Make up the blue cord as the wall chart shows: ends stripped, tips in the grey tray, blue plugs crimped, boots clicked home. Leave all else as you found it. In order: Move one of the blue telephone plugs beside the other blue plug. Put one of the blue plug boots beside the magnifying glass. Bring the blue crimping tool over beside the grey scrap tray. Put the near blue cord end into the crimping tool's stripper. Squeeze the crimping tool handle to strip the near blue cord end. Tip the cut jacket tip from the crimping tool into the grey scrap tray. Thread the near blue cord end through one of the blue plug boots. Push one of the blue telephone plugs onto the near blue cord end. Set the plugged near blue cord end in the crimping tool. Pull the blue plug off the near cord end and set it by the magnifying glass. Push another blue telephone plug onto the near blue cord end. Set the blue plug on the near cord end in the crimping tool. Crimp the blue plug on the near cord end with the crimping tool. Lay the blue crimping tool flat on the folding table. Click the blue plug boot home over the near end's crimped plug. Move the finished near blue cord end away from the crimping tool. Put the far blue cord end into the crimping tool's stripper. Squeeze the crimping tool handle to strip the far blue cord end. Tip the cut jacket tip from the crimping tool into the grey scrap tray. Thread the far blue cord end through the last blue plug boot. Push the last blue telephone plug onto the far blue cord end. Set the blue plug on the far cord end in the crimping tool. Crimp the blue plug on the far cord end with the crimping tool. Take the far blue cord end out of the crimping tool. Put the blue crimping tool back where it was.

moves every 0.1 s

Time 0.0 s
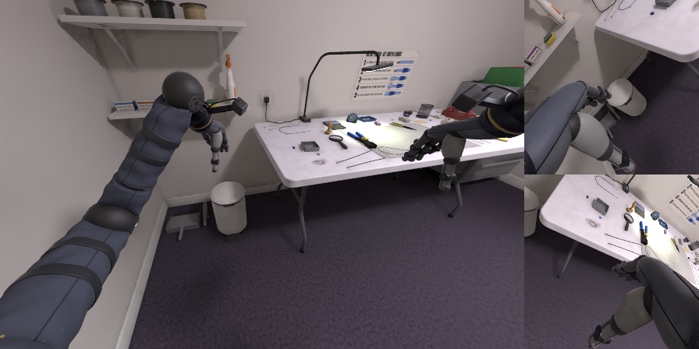C535 R593552337500600500505500600096t515488623i521606624m504606625r487607622l472604602e630559269 L468562368500600500495500400096t515512623i521394624m504394625r487393622l472396602e419572316 E503535

hold
R500498500 L500498500
R500493500e500494500 L500493500e500494500
R500487500e500487499 L500487500e500487500
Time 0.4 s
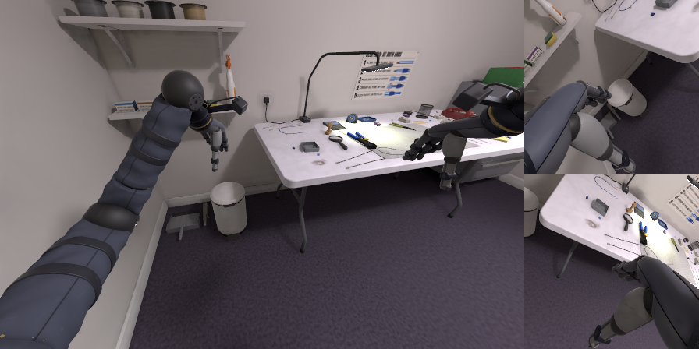C535 R593552337500600500505500600096t515488623i521606624m504606625r487607622l472604602e630560269 L468562368500600500495500400096t515512623i521394624m504394625r487393622l472396602e419572316 E503535

R499481499e500481500 L500481499e500481500
R499477499e499479502 L500477499e500478501
R500478500e499480503 L500478500e501479501
R500480500e499482501 L500481500e501481500
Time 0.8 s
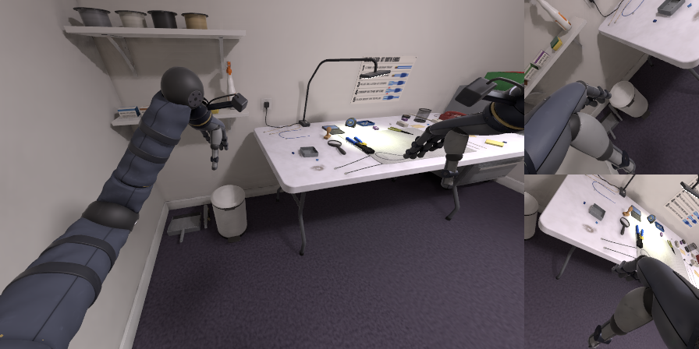C535 R593550337500600500505500600096t515488623i521606624m504606625r487607622l472604602e630559270 L468560368500600500495500400096t515512623i521394624m504394625r487393622l472396602e419571317 E503535

R500479500e500480500 L500479500e500480500
R500480500e500480500 L500480500e500480500
R500481500e500481500 L500480500e500481500
R500482500e500481499 L500482500e500482500
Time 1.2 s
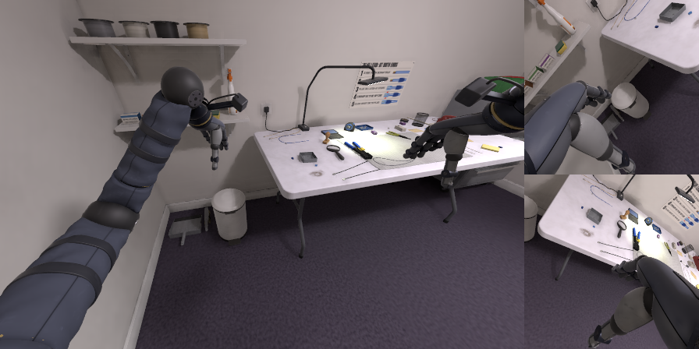C535 R593550337500600500505500600096t515488623i521606624m504606625r487607622l472604602e630559270 L468560368500600500495500400096t515512623i521394624m504394625r487393622l472396602e420571317 E503535

R500482500e500482499 L500482500e500482500
R500481499e500482500 L499482500e500482500
R500482500e500482500 L499482500e500482500
R500482500e500482500 L500482500e500482500
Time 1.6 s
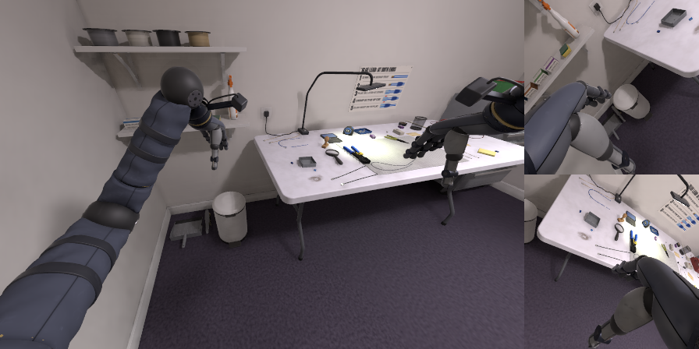C535 R593550337500600500505500600096t515488623i521606624m504606625r487607622l472604602e630559270 L468560368500600500495500400096t515512623i521394624m504394625r487393622l472396602e420571317 E503535

R500482500e500482500 L500482500e500482500
R500483500e500482499 L500483499e500482500
R500481500e500481500 L500481499e500481500
R500481499e500481500 L500480500e500481500
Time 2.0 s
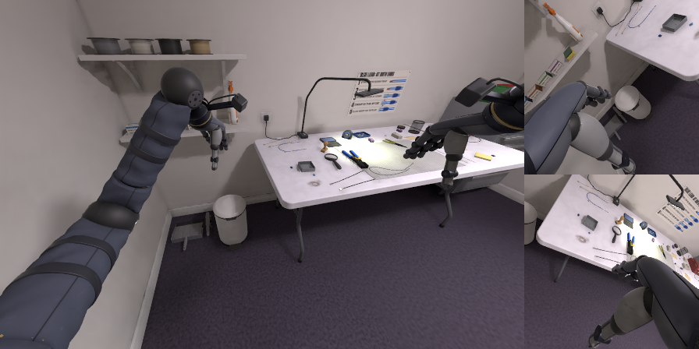C535 R593550337500600500505500600096t515488623i521606624m504606625r487607622l472604602e630559270 L468560368500600500495500400096t515512623i521394624m504394625r487393622l472396602e419571316 E503535

R499484500e501483499 L500483500e500483499
R500490500e502486496 L500490500e498488498
R500495500
hold
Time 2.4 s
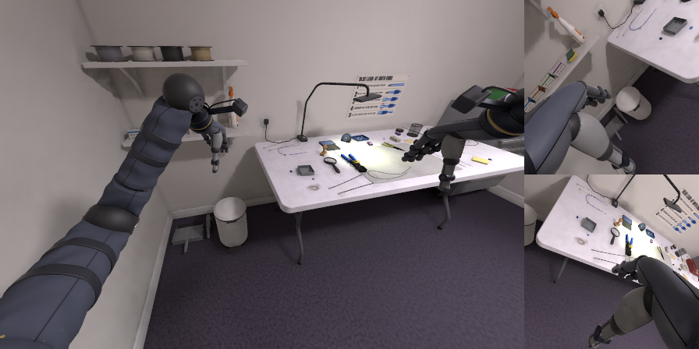C535 R593552337500600500505500600096t515488623i521606624m504606625r487607622l472604602e631559269 L468562368500600500495500400096t515512623i521394624m504394625r487393622l472396602e419572316 E503535

hold
hold
hold
hold
R499500500500500501500
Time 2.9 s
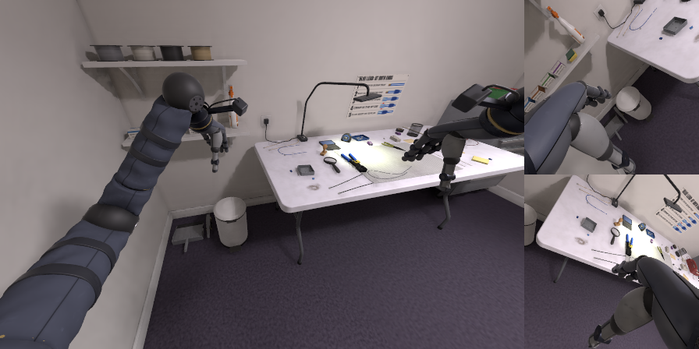C535 R593552337500600500505500600096t515488623i521606624m504606625r487607622l472604602e630559270 L468562368500600500495500400096t515512623i521394624m504394625r487393622l472396602e419572316 E503535

R496501500500500502500
R492502500499500504500
R488503500499500507500e501499498
R484504500498501509500e501497498
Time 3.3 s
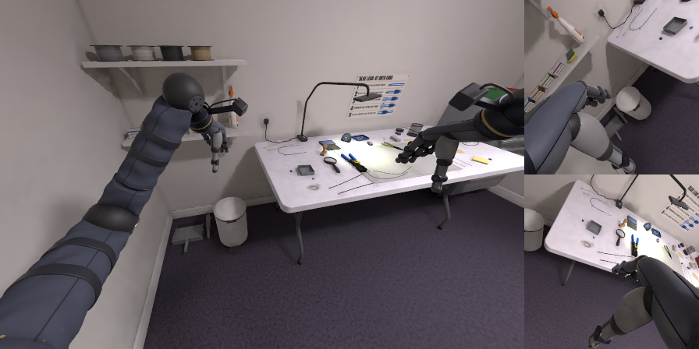C535 R589554337492600499505502600096t515488623i521606624m504606625r487607622l472604602e630560269 L468562368500600500495500400096t515512623i521394624m504394625r487393622l472396602e419572316 E503535

R480504500497501512500e500498500
R475504499496501514500e501500499
R472504498495502517500e500501500
R469504496493502519500e500500500
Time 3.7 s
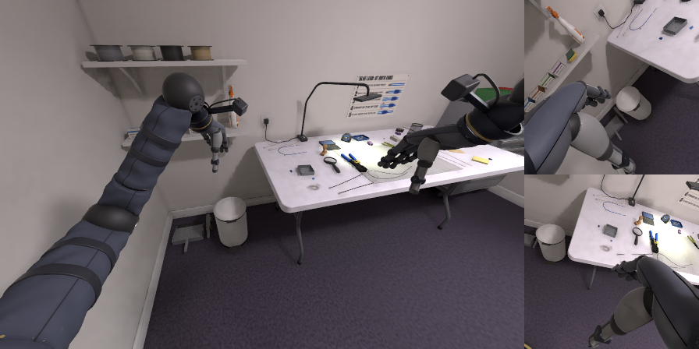C535 R576555336469595492506510599096t515488623i521606624m504606625r487607622l472604602e631559269 L468562368500600500495500400096t515512623i521394624m504394625r487393622l472396602e419572316 E503535

R467503494491503521500e501498498
R465501493488505524500e501498498
R463499491485506526500e501499498
R462497489482507527500e502500497
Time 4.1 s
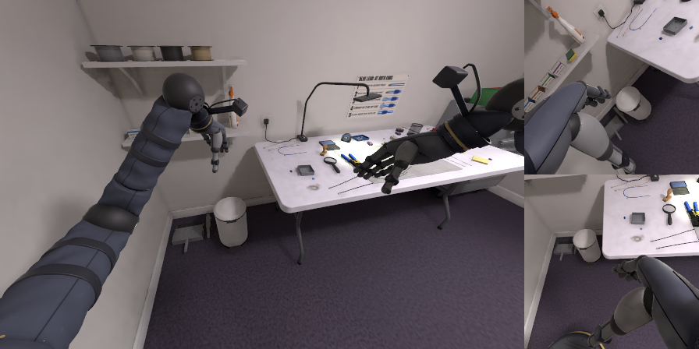C535 R559555332437575479506532595096t515488623i521606624m504606625r487607622l472604602e631559269 L468562368500600500495500400096t515512623i521394624m504394625r487393622l472396602e419572316 E503535

R462494488479508529500e500500499
R463490488475510530500e501501498
R465486489470511531500e501499498
R468483491465512531500e502500497
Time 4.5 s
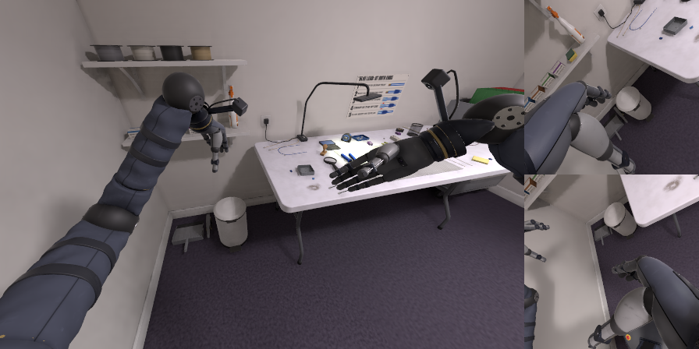C535 R542548327409528470496568573096t515488623i521606624m504606625r487607622l472604602e631558268 L468562368500600500495500400096t515512623i521394624m504394625r487393622l472396602e419572316 E503535

R472481494461513531500e501501498
R477479498457513530500e501499498
R482478503452513530500e501499498
R487478509448514530500e500500499
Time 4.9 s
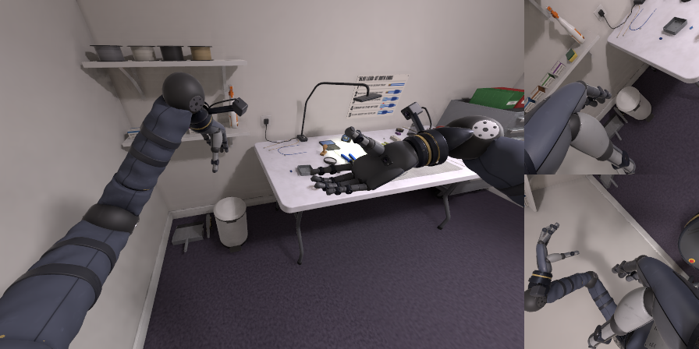C535 R532537328405469491468593519096t515488623i521606624m504606625r487607622l472604602e631558268 L468562368500600500495500400096t515512623i521394624m504394625r487393622l472396602e419572316 E503535

R492481516445513529500e502501497
R498483523443513530500e501500498
R503485530440513531500e501500498
R507489536438513533500
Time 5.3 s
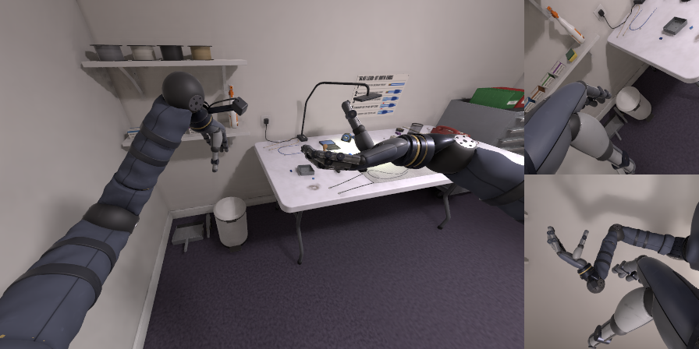C535 R533529341431448549428556458096t515488623i521606624m504606625r487607622l472604602e632558267 L468562368500600500495500400096t515512623i521394624m504394625r487393622l472396602e419572316 E503535

R511496540437513534500e499499502
R514504542438513534500e499498502
R516508540443514532500e500499501
R516510535451515529500e498500504
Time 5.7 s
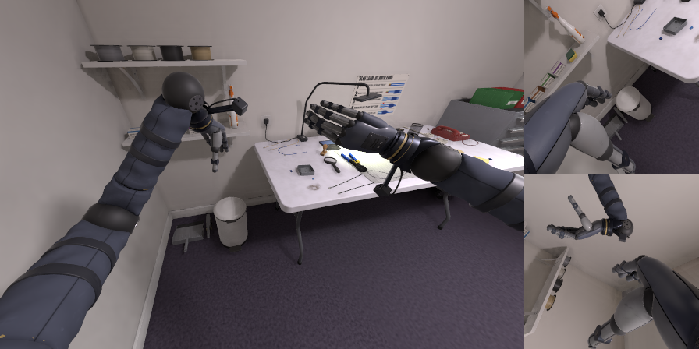C535 R540532361463489592412472462096t515488623i521606624m504606625r487607622l472604602e631557268 L468562368500600500495500400096t515512623i521394624m504394625r487393622l472396602e419572316 E503535

R515510529459517525500
R515508523465517521500
R514509517469517519500e496499507
R513511512471516517500e497502506
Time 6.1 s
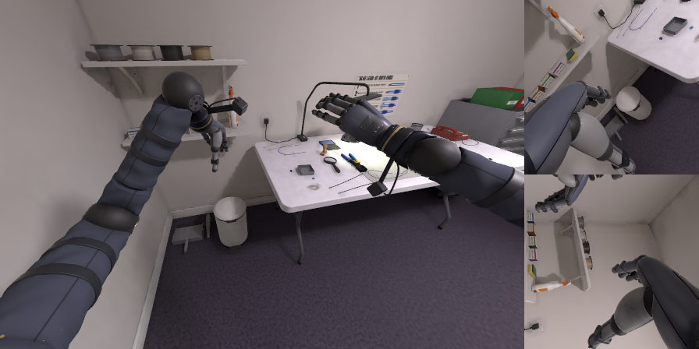C535 R548538371484531594423436508096t515488623i521606624m504606625r487607622l472604602e630556270 L468562368500600500495500400096t515512623i521394624m504394625r487393622l472396602e419571316 E503535

R511515508472515515500
R511516503473515514500
R509520497473515513500
R508520493474515511500
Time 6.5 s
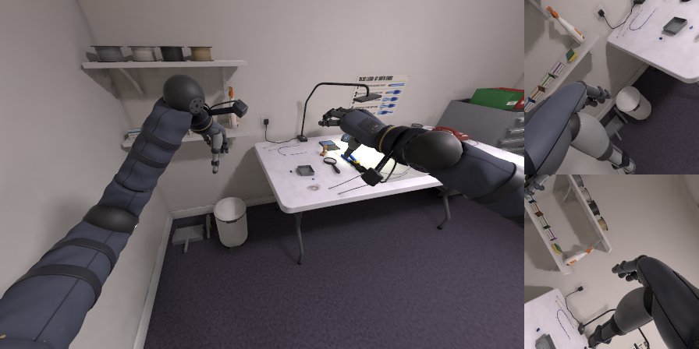C535 R552549370493565576444435551096t515488623i521606624m504606625r487607622l472604602e629557272 L468563368500600500495500400096t515512623i521394624m504394625r487393622l472396602e419572316 E503535

R507520490475514510500
R506520487476513509500e496501507
R506520484477513507500
R505519481479512505500
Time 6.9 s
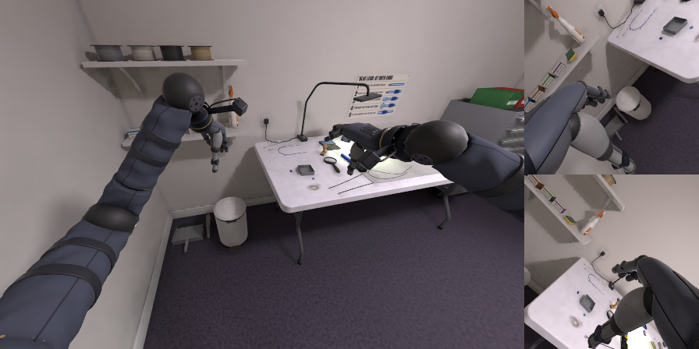C535 R555558363496587549465452581096t515488623i521606624m504606625r487607622l472604602e628556275 L468562368500600500495500400096t515512623i521394624m504394625r487393622l472396602e419572316 E503535

R505516480480511504500
R505515479481511503500
R505513480483510502500e498501505
R504512480485509501500
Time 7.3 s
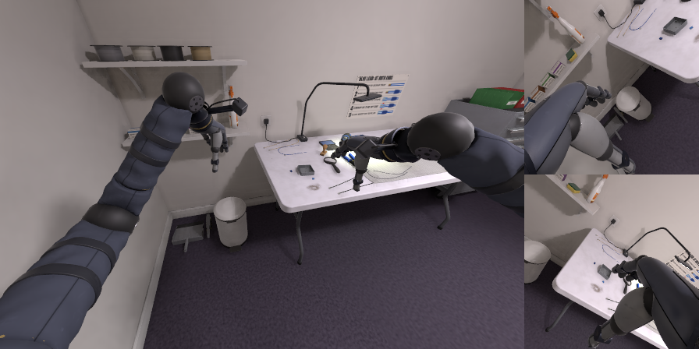C535 R558565353497597525481475595096t515488623i521606624m504606625r487607622l472604602e627554277 L468562368500600500495500400096t515512623i521394624m504394625r487393622l472396602e419572316 E503535

R504510481486508501500
R504507482488507500500
R503506484489506499500
R503505486491506499500e497501505
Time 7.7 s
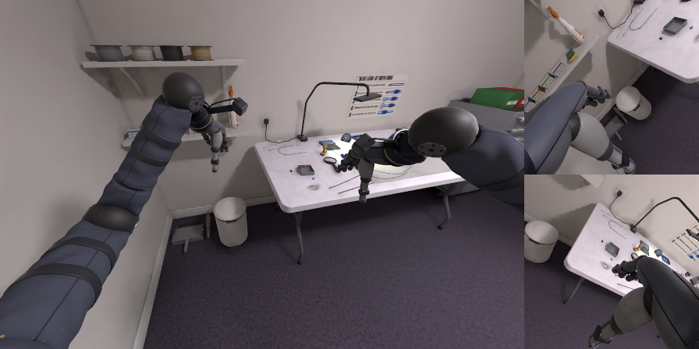C535 R559568345499600508491492599096t515488623i521606624m504606625r487607622l472604602e626553278 L468562368500600500495500400096t515512623i521394624m504394625r487393622l472396602e419572316 E503535

R503503489493505499500
R502503491494503499500
R502502493496502500500
R501501495498501500500
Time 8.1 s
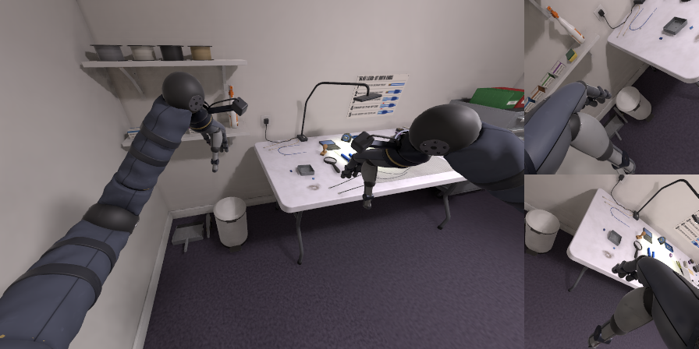C535 R560569341500600501496499600096t515488623i521606624m504606625r487607622l472604602e626553278 L468562368500600500495500400096t515512623i521394624m504394625r487393622l472396602e419572316 E503535

hold
hold
hold
E488500
E461499
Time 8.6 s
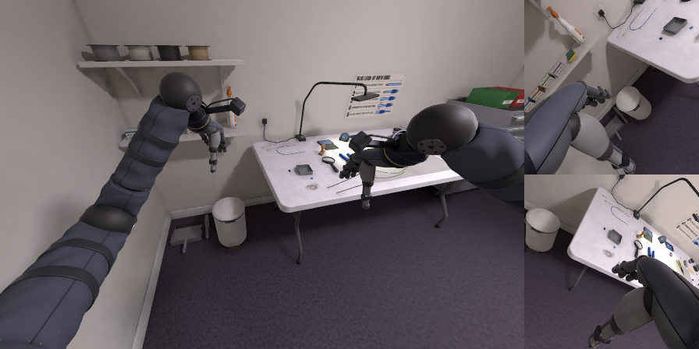C535 R558569342500600500493500600096t515488623i521606624m504606625r487607622l472604602e624553281 L465562367500600500497500400096t515512623i521394624m504394625r487393622l472396602e417572314 E502535

E428499
E402499
E393499
E404499
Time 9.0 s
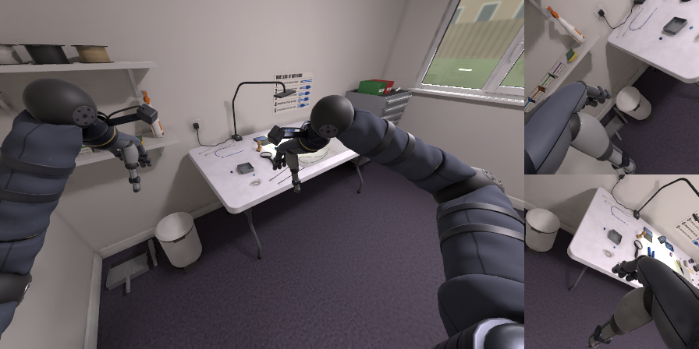C535 R510569356500600500455500589096t515488623i521606624m504606625r487607622l472604602e595553326 L414562343500600500537500407096t515512623i521394624m504394625r487393622l472396602e391572275 E479535

E433499
hold
hold
hold
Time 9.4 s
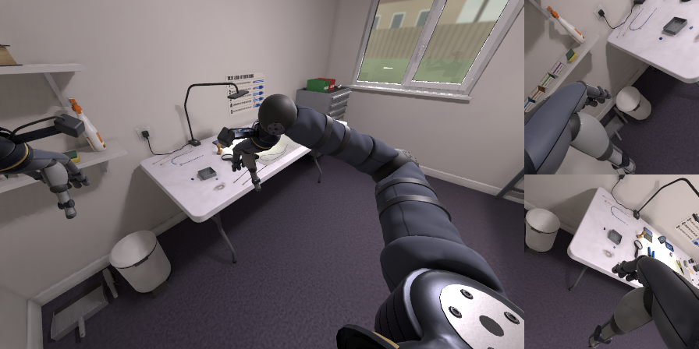C535 R488569356500600500440500580096t515488623i521606624m504606625r487607622l472604602e577553341 L396562326500600500552500415096t515512623i521394624m504394625r487393622l472396602e385572256 E469534

hold
hold
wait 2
B501500497
B503500491
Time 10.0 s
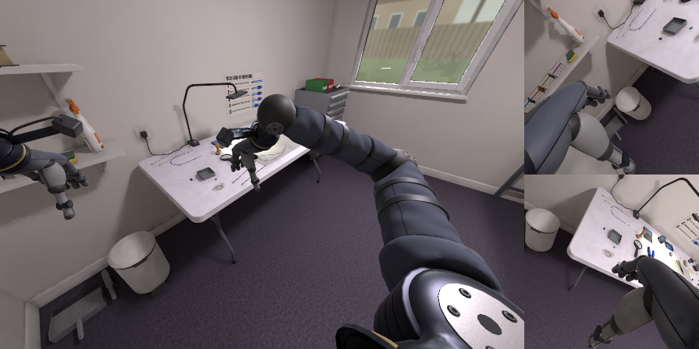C535 R488569356500600500440500580096t515488623i521606624m504606625r487607622l472604602e577553342 L396562326500600500552500415096t515512623i521394624m504394625r487393622l472396602e385572255 E468534

B507500482
B510500473
R501501502 L501500502 B513500464
R501500501500501500500 B516499457
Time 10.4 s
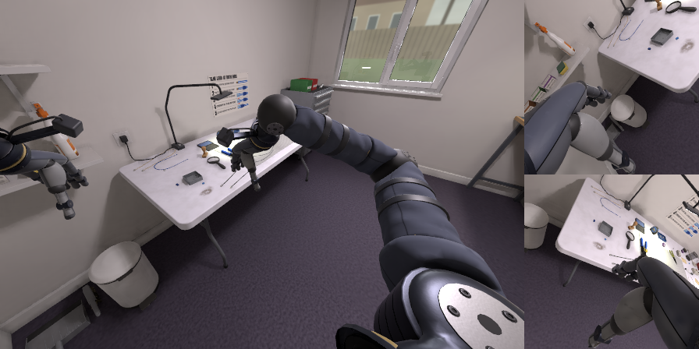C535 R488569356500600500440500580096t515488623i521606624m504606625r487607622l472604602e575553342 L396562326500600500552500415096t515512623i521394624m504394625r487393622l472396602e385572253 E468534

B519499450
R501500500 L501500501 B521499444
B523499438
R501500501 L501500501 B525498432
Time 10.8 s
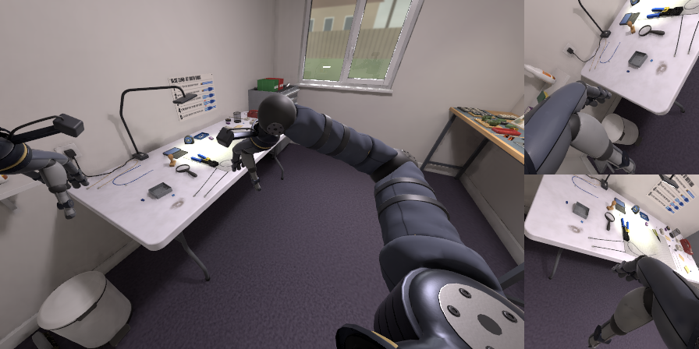C535 R488569356500600501441500581096t515488623i521606624m504606625r487607622l472604602e575553342 L396562326500600500552500415096t515512623i521394624m504394625r487393622l472396602e386572251 E468534

B526498427
B528498425
B529498423
L500500500 B530498419
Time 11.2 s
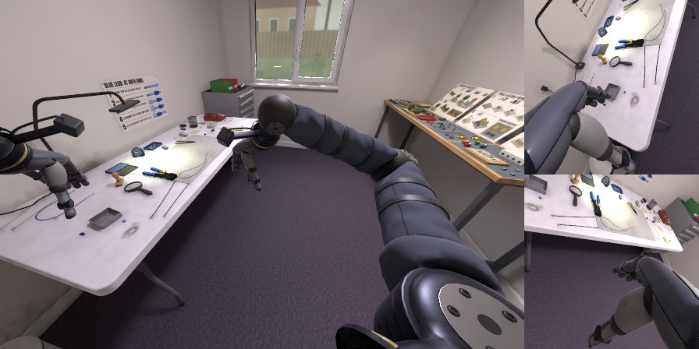C535 R488569356500600500441500581096t515488623i521606624m504606625r487607622l472604602e574553342 L397562326500600500552500415096t515512623i521394624m504394625r487393622l472396602e386572251 E468534

R501500500 B531497418
B531497418
B530497420
B529498423
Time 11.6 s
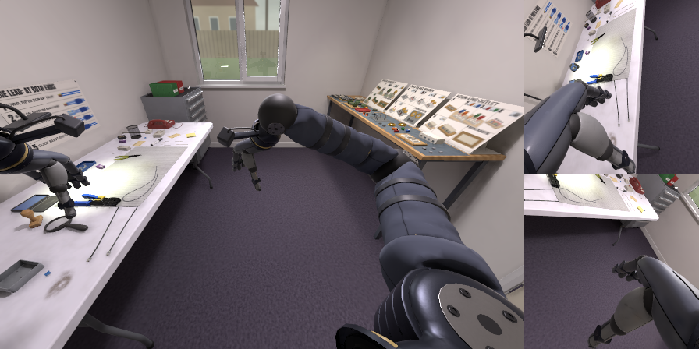C535 R488569356500600500441500581096t515488623i521606624m504606625r487607622l472604602e575553341 L397562326500600500552500415096t515512623i521394624m504394625r487393622l472396602e385572250 E468534

B528498425
B527498427
B526498430
B524498437
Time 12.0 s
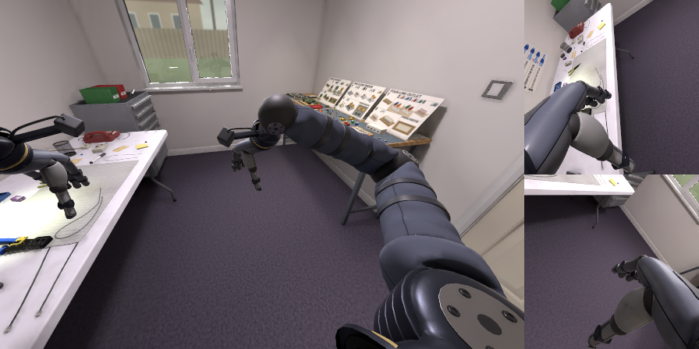C535 R488569356500600500441500581096t515488623i521606624m504606625r487607622l472604602e575553341 L397562326500600500552500415096t515512623i521394624m504394625r487393622l472396602e385572251 E468534

R500500499 B521498443
B519498449
R499499498 B516499456
B514499464
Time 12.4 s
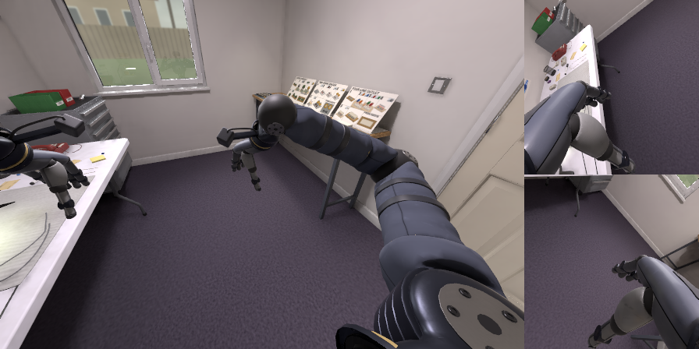C535 R488569356500600500441500580096t515488623i521606624m504606625r487607622l472604602e576553341 L397562326500600500552500415096t515512623i521394624m504394625r487393622l472396602e385572253 E468534

L499500499 B511499471
L499500498 B508499479
B504499487
R499499498 L499499497
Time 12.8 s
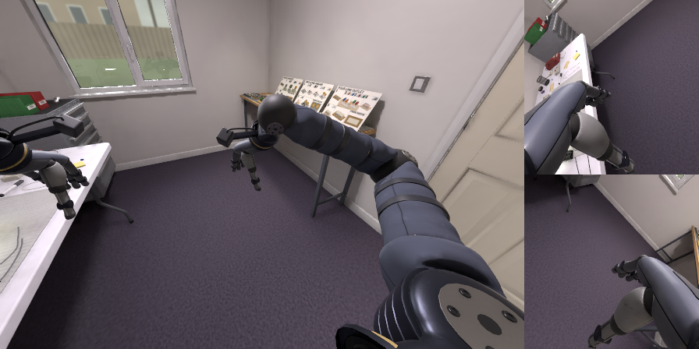C535 R488569356500600500441500581096t515488623i521606624m504606625r487607622l472604602e577553341 L396562326500600500552500415096t515512623i521394624m504394625r487393622l472396602e385572255 E468534

L499499498 B502499498
B506499499
B511499500
B515499502
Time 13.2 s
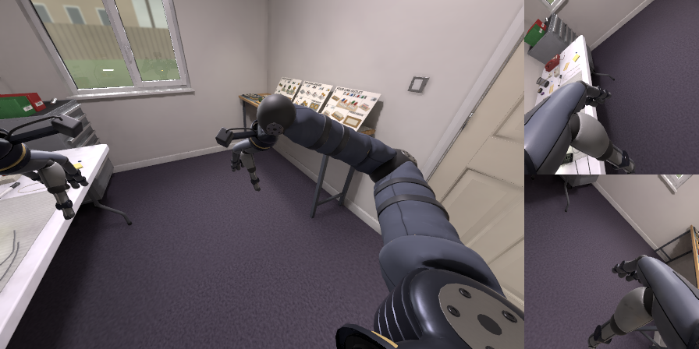C535 R488569356500600501441499581096t515488623i521606624m504606625r487607622l472604602e577553341 L396562326500600500552500415096t515512623i521394624m504394625r487393622l472396602e385572255 E468534

B519499503
B523499504
B528499505
B531500506
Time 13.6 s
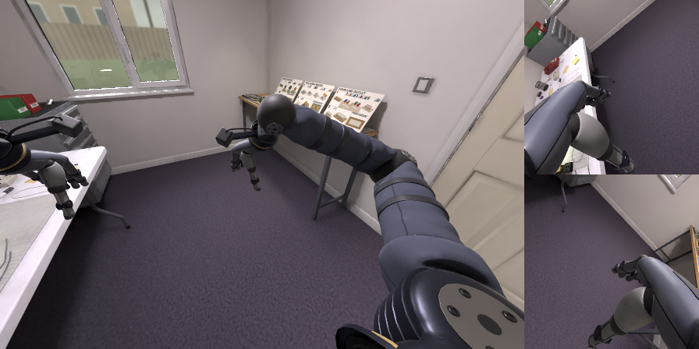C535 R488569356500600501441499581096t515488623i521606624m504606625r487607622l472604602e577553340 L396562326500600500552500415096t515512623i521394624m504394625r487393622l472396602e386572254 E468534

R499501502 B535500507
B539500506
B542500505
B545500506
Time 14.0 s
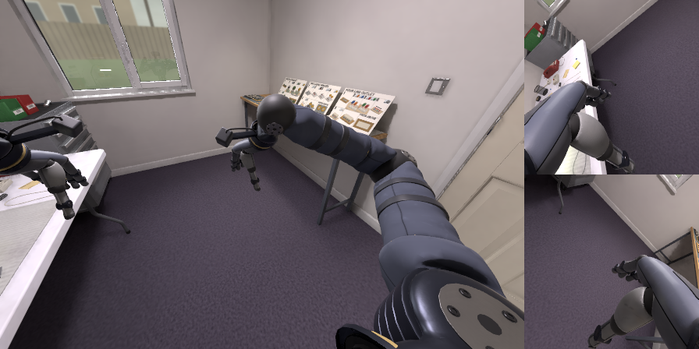C535 R488569356500600500441499581096t515488623i521606624m504606625r487607622l472604602e578553339 L396562326500600500552500415096t515512623i521394624m504394625r487393622l472396602e386572253 E468534

B549501506
B552501506
B555501504
B558501503
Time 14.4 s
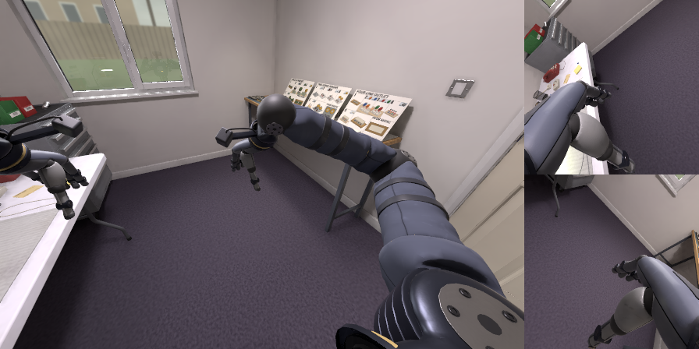C535 R488569356500600500441499581096t515488623i521606624m504606625r487607622l472604602e578553339 L396562326500600500552500415096t515512623i521394624m504394625r487393622l472396602e387572253 E468534

B560501502
B563501501
B565501501
B567501501
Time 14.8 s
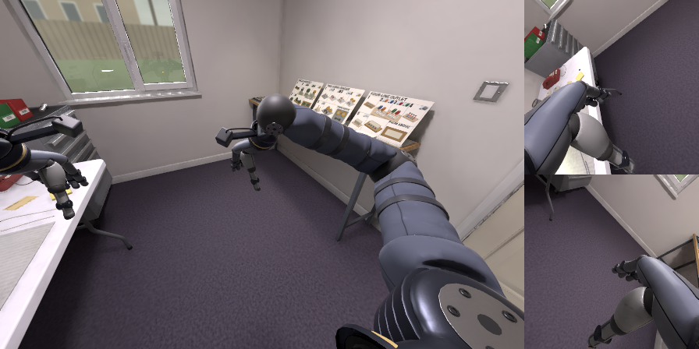C535 R488569356500600500441499581096t515488623i521606624m504606625r487607622l472604602e578553338 L396562326500600500552500415096t515512623i521394624m504394625r487393622l472396602e387572252 E468534

B569501500
B571501499
B572501498
B573501497
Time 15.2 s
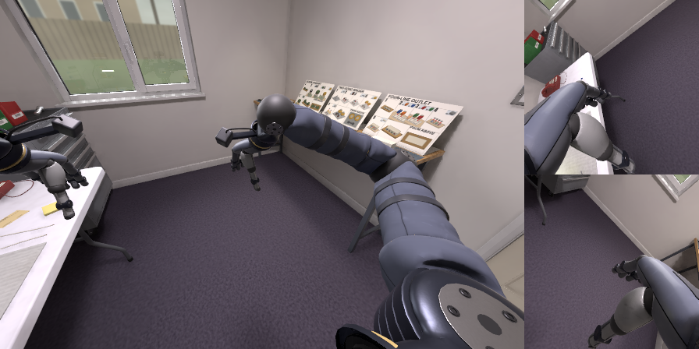C535 R488569356500600500441500581096t515488623i521606624m504606625r487607622l472604602e579553338 L396562326500600500552500415096t515512623i521394624m504394625r487393622l472396602e387572252 E468534

B574500497
B575500497
B575500499
B575501500
